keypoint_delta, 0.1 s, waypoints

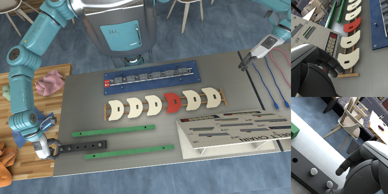R -497 684 12, 0 100 0, 11 0 -99, 19, tips 15 23 124, 15 71 125, 7 43 74. L 414 581 386, 0 100 0, 75 0 67, 56, tips 15 -11 124, 21 -82 126, 4 -83 125. Base. Camera 736, -9 93 37, 100 10 0

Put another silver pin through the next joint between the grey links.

R501506500499500495497500505t500505500i500495500m500500500 L501499499501501505496501498t500500500i500500500m500500500 B499500500
